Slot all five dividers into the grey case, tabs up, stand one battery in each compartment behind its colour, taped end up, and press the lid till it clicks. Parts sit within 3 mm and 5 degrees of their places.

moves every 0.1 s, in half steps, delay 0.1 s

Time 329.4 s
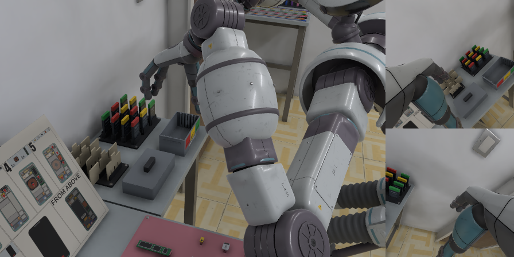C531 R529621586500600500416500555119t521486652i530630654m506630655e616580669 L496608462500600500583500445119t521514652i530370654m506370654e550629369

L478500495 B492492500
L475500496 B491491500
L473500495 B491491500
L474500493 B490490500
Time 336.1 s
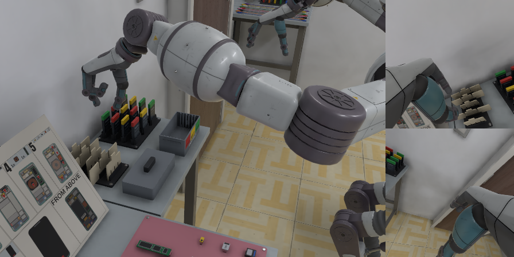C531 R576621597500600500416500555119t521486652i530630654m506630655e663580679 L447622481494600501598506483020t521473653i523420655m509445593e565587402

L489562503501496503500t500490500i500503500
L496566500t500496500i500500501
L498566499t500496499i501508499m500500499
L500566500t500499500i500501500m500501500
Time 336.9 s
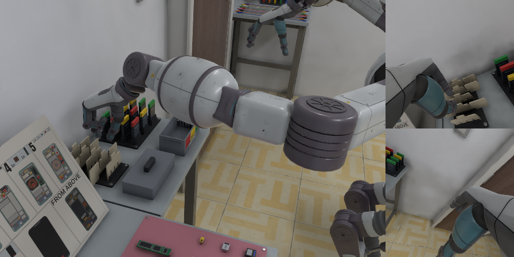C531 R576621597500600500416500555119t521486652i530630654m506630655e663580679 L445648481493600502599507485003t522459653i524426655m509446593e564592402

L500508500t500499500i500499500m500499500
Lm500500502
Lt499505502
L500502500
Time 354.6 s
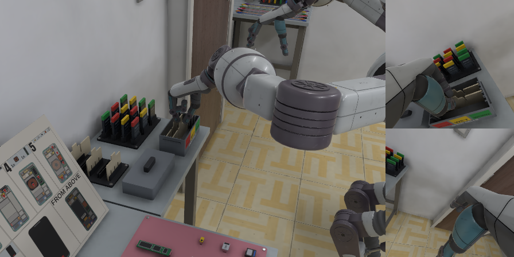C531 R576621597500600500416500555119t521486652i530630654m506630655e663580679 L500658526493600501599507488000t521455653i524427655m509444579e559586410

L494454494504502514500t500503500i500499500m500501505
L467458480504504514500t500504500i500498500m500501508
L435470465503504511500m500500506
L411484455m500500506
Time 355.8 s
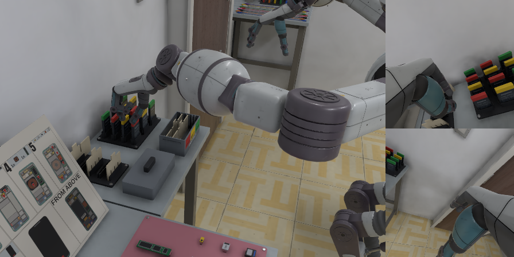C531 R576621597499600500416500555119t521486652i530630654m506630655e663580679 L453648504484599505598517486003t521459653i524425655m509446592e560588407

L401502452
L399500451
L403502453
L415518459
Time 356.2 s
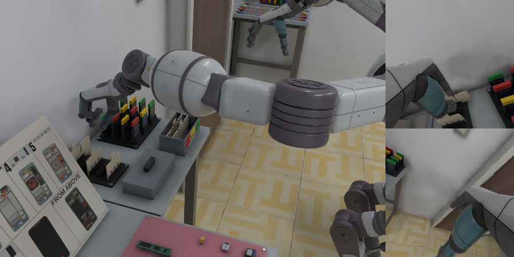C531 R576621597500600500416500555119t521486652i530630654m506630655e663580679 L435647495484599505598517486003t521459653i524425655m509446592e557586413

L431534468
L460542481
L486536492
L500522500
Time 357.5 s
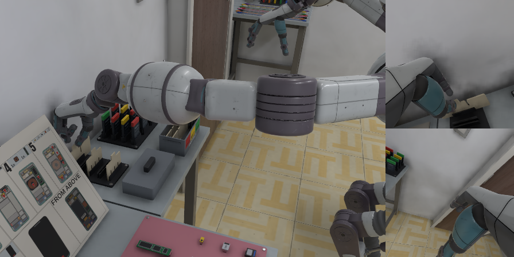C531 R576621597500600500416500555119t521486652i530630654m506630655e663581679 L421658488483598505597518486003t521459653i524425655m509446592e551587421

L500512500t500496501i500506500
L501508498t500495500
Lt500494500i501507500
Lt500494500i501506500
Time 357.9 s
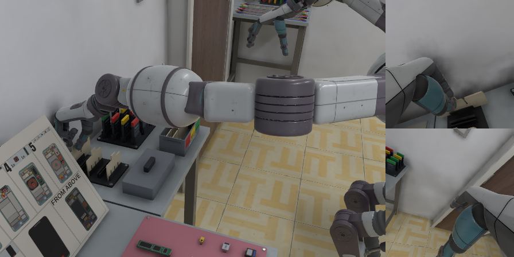C531 R576621597500600500416500555119t521486652i530630654m506630655e663581679 L420660488483598505597518486000t521455654i524430655m509446592e551588421

Lt500495500
Lt501497499i501505499
Lt501494497i501508497m500500498
Lt501491496i502512496m500501496
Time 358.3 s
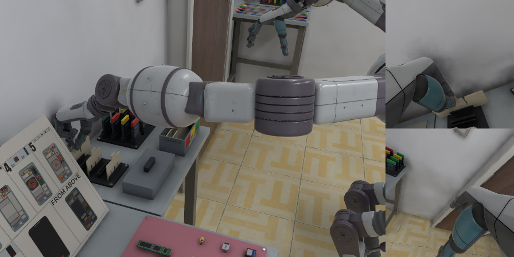C531 R576621597500600500416500555119t521486652i530630654m506630655e663581679 L420660488483598505597518486000t521452654i525432656m509446592e551588421

Lt501489496i501509497
Lt501488496i501505498m500500496
Lm500500496
Lm500500496
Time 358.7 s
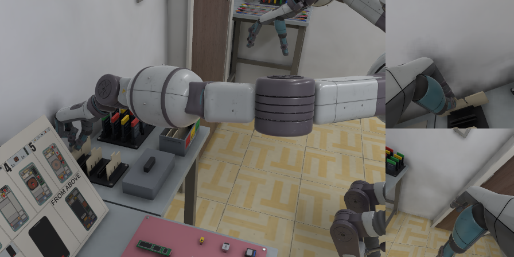C531 R576621597500600500416500555119t521486652i530630654m506630655e663581679 L420660488483598505597518486000t521455654i525437654m509447588e551588421

L500498500m500500496
L500484500
L500464500m500500496e503498495
L500440500
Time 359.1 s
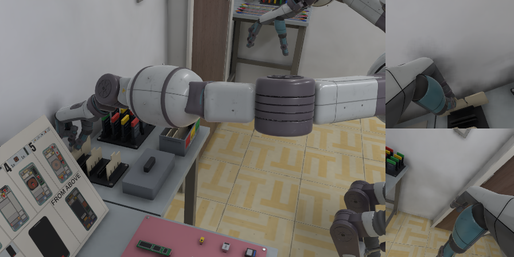C531 R576621597500600500416500555119t521486652i530630654m506630655e663580679 L420658488483598505597518486000t521455654i526437654m509446583e551587420

L502422501
L507406504m500498498
L519404510
L549430524499500497500
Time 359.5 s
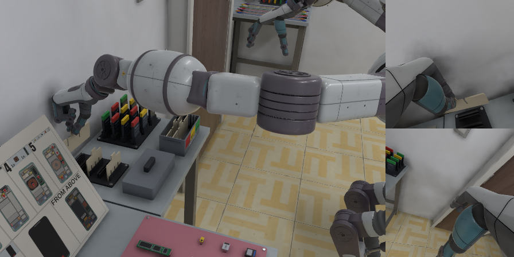C531 R576621597500600500416500555119t521486652i530630654m506630655e663580679 L421641488483598505597518486000t521455654i526437654m509445579e554583418

L577464534
L594490541497498496500
L598498545498500495500e523514465
L600500546
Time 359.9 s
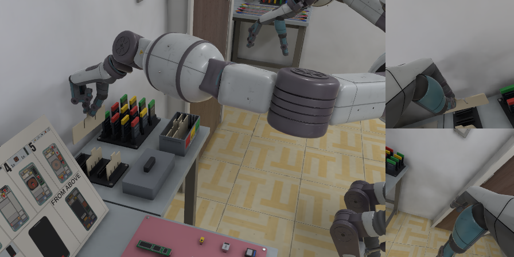C531 R576621597500600500416500555119t521486652i530630654m506630655e663580679 L438634495484599504598517487000t521455654i526437654m509444579e559583411

L598502545498500495500
L600502546499500493500
L600502546
L600502546498500495500t502488496i500504498
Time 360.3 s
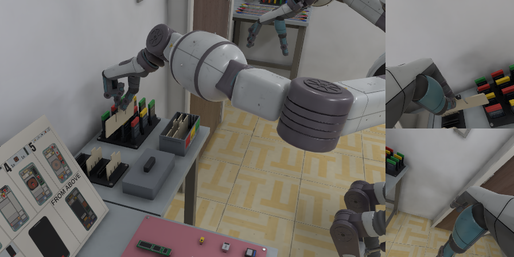C531 R576621597500600500416500555119t521486652i530630654m506630655e663580679 L456634504486599504598514486000t521455654i526437654m509444579e562584407

L600502546498498495500
L600502546499500493500
L598500545499500493500
L599500544e498496504
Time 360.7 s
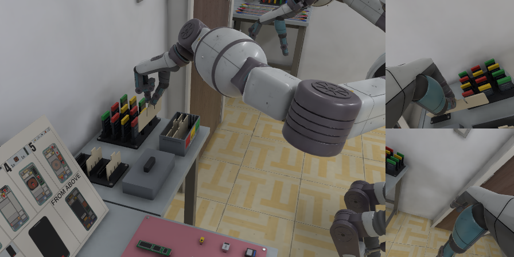C531 R576621597500600500416500555119t521486652i530630654m506630655e663580679 L477634513488599503598512487000t521455653i525437654m509444579e564584404

L598504545498500495500
L589514541498500495500
L574524535498500495500
L545532522
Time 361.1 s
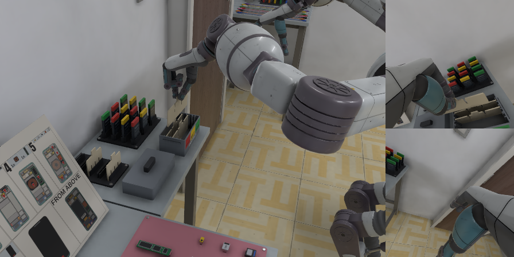C531 R576621597500600500416500555119t521486652i530630654m506630655e663580679 L499635522491600502599509487000t521455653i525437654m509444579e563582406

L518534509
L502524501
Lt503487497i501503499
L500500500501500498500
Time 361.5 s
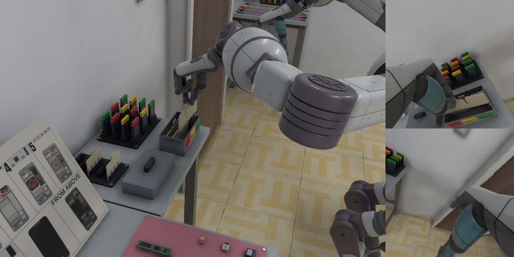C531 R576621597500600500416500555119t521486652i530630654m506630655e663580679 L503641524492600502599508487000t521455653i525437654m509444579e562582407

hold
hold
L498508499499496502500
L496518500499492502500
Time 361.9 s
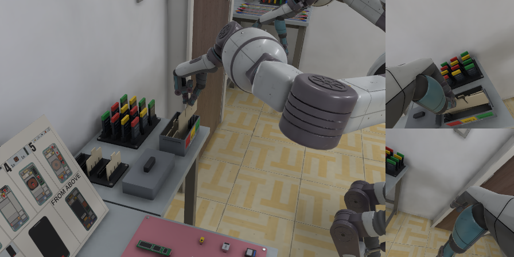C531 R576621597500600500416500555119t521486652i530630654m506630655e663580679 L503641524493600502599507487000t522454654i526436655m509444579e562582407

L496526500499492502500
L496526500499494502500
L498526499
L500526500
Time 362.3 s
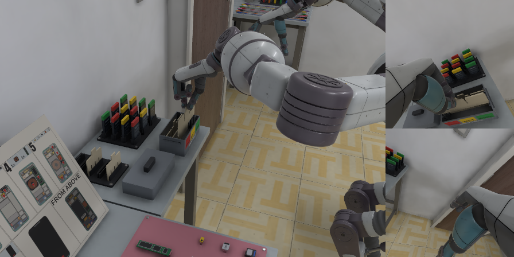C531 R576621597500600500416500555119t521486652i530630654m506630655e663580679 L502646524491600501599509492000t522454654i526436655m509444579e561582409

L501534498
L502542501
L500544500e495516502
L500538500
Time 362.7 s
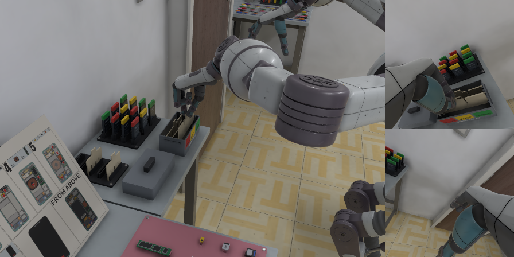C531 R576621597500600500416500555119t521486652i530630654m506630655e663580679 L503654524491600501599509492000t522454654i526436655m509444579e560584409

L500530500
L500520500
hold
hold
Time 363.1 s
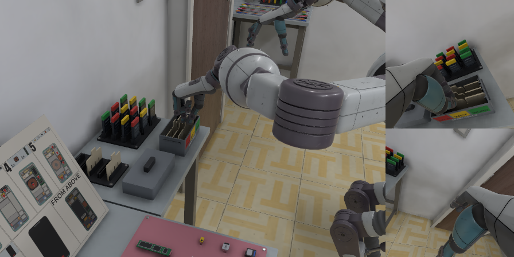C531 R576621597500600500416500555119t521486652i530630654m506630655e663580679 L503659524491600501599509492000t522454654i526436655m509444579e559586410

L500500500
hold
Lt502491497
Lt501497499i500501500
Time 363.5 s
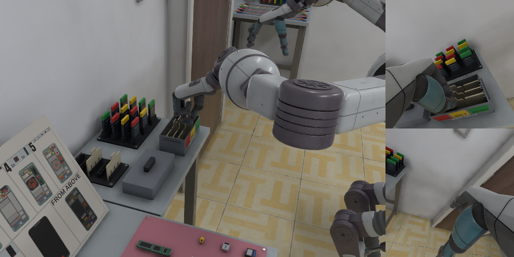C531 R576621597500600500416500555119t521486652i530630654m506630655e663580679 L503659524491600501599509492000t522454654i526436655m509444579e559586410

Lt500501500i500499500
hold
Li500499500
Lt501500500i499497501
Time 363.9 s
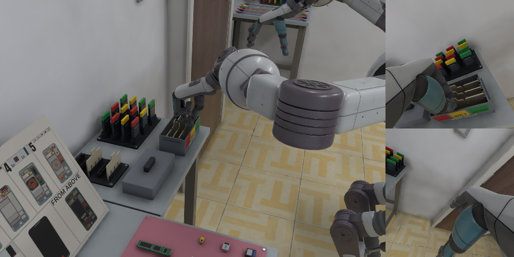C531 R576621597500600500416500555119t521486652i530630654m506630655e663580679 L503659524491600501599509492000t521457654i526437655m509444579e559586410

Lt500502500i499494502
Lt500505499i498489501m500501504
Lt500504499i498484501m500501508
Lt500501499i498487499m500502509
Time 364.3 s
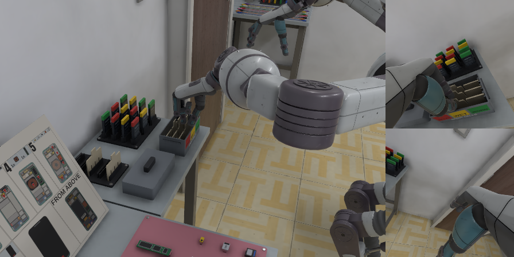C531 R576621597500600500416500555119t521486652i530630654m506630655e663580679 L503659524491600501599509492001t521461654i525433656m509446583e559586410

Lt500498500i498485499m500500508
Lt500497500i498487499m500500506
Lt500497500i498488501m500500503
Lt500497500i498489502m500500502
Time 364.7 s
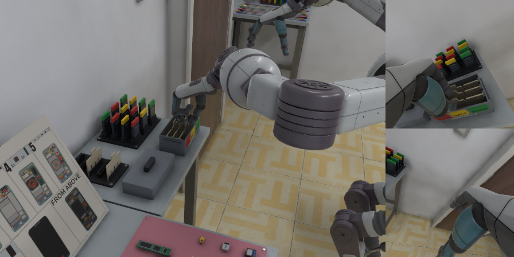C531 R577621597499600500416500555119t521486652i530630654m506630655e663580679 L503659524491600501599509492002t522459653i524427652m509446591e559586409

Li498491504
hold
Li498492504
hold
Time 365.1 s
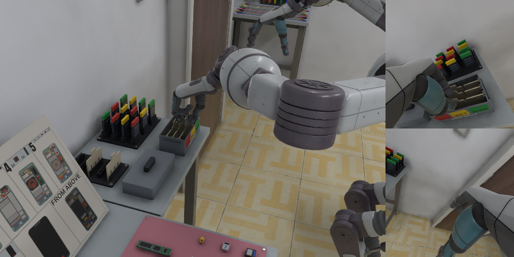C531 R577621597499600500416500555119t521486652i530630654m506630655e663580679 L503659524491600501599509492000t522456653i524427653m509446593e559586409

L496506500i498491503
Li498491503
hold
L498506499i498490503
L501508498
L504508497
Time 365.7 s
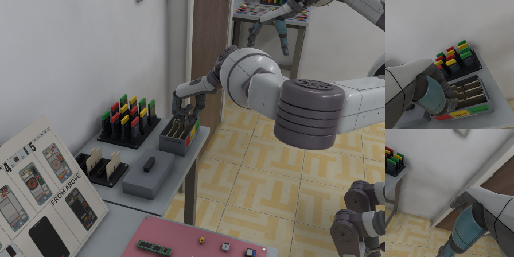C531 R577621597499600500416500555119t521486652i530630654m506630655e663580679 L503658524491600501599509492000t522456653i524427655m509446593e560586409

L504506497
L502494496
L499482497i499494501
L496466498500504500500
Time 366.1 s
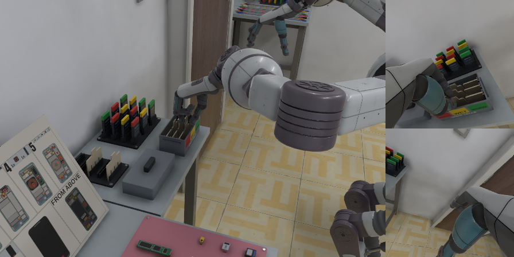C531 R576621597500600500416500555119t521486652i530630654m506630655e663580679 L504657524491600501599509492002t522456653i523422657m509446593e560586408

L492456494501508498500t499501500i500502499
L471456473499510497500t500502500i501505498
L448466454499508497500
L431484438t500502500i500502499
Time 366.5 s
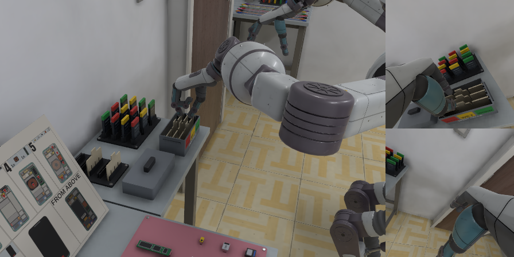C531 R576621597500600500416500555119t521486652i530630654m506630655e663580679 L502650522492600501599508487002t521457653i523423656m509446593e563586405

L423496432i500501500
L420502428
L422500429
L422500429
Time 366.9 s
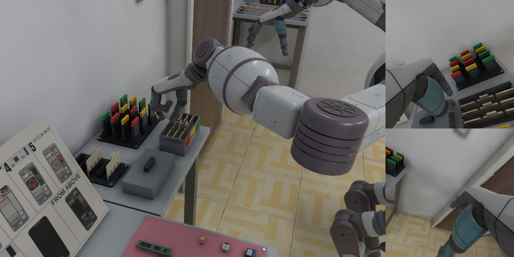C531 R576621597500600500416500555119t521486652i530630654m506630655e663580679 L484648506493600501599507486003t521459653i524425655m509446593e569593398

L422500429
L421500431e508518489
L421500431
L422502429
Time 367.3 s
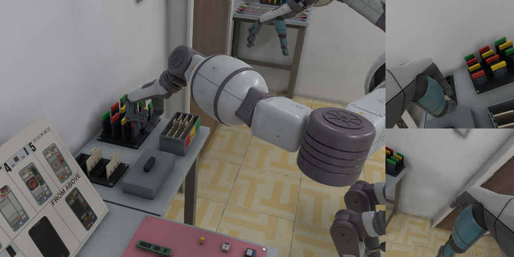C531 R576621597499600500416500555119t521486652i530630654m506630655e663580679 L470648493493600502599507486003t521459653i524425655m509446593e570595396

L423502432
L434518442
L449532455
L471538473
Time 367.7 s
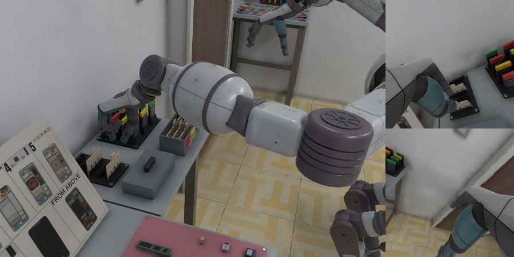C531 R576621597499600500416500555119t521486652i530630654m506630655e663580679 L452650478493600502599507486003t521459653i524425655m509446593e569595397

L489532492
L500518500
hold
L502500501
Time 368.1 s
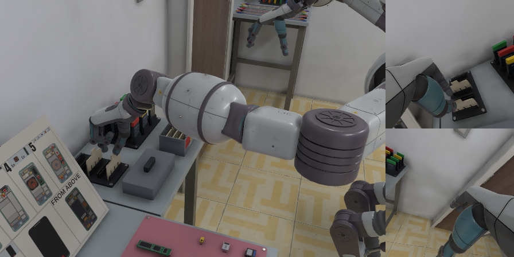C531 R576621597500600500416500555119t521486652i530630654m506630655e663580679 L450655476493600502599507486003t521459653i524425655m509446593e569595397

hold
hold
hold
L500510500
L501518498
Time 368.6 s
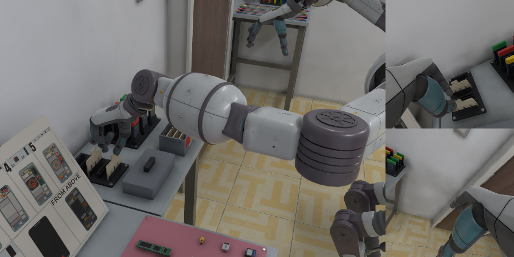C531 R576621597500600500416500555119t521486652i530630654m506630655e663580679 L450655476492600502599508486003t521459653i524425655m509446593e569596397

L501522498
L500518500t500498500i500502500
L499512502t500494500i501506500
L499506502
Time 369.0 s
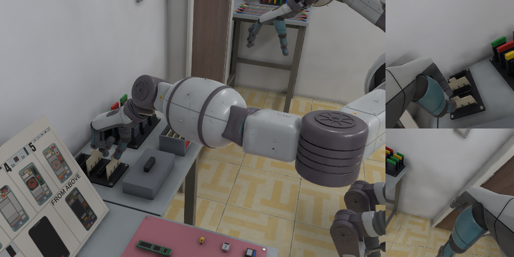C531 R576621597500600500416500555119t521486652i530630654m506630655e663580679 L450660476493600502599508486002t521458653i524426655m509446593e569596397

L500502500t500495500i501506500
Lt500495500i501506500
Lt500495500
Lt500497498i500504498
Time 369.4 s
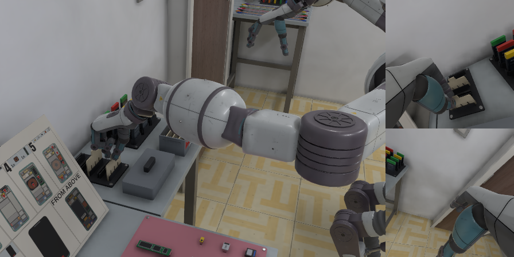C531 R576621597500600500416500555119t521486652i530630654m506630655e663580679 L450660476492600502599508486000t521452654i525432656m509446593e569596397

Lt501494497i501507497m500500497
Lt501491496i501509496m500501496
Lm500500496
Lm500500496
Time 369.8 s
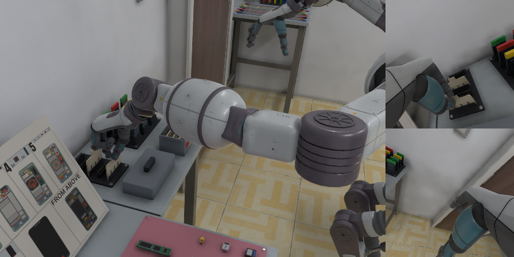C531 R576621597500600500416500555119t521486652i530630654m506630655e663580679 L450660476493600502599508486000t521452653i525433655m509446589e569596397

Lm500500496
Lm500500496
L500498500
L500484500m500500496
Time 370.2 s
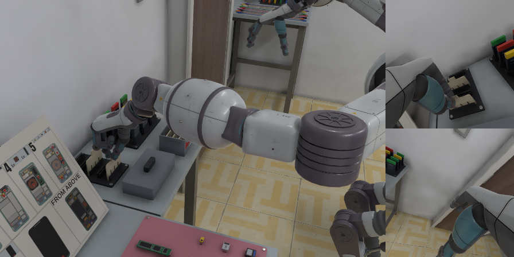C531 R576621597500600500416500555119t521486652i530630654m506630655e663580679 L450660476493600502599508486000t521451653i525433655m509446584e569596397

L500464500500502500500
L500440500500512500500m500500497
L500422500500522500500m500499498
L502410501500530500500
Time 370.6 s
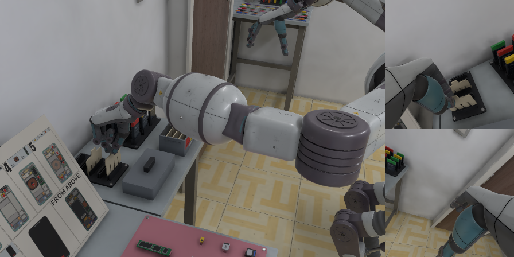C531 R576621597500600500416500555119t521486652i530630654m506630655e663580679 L450651476492600502598508480000t521451653i525433655m509446581e570595396

L506410506500534500500m500498498
L516432517500536500500
L528462528501536498500
L537488538501538498500
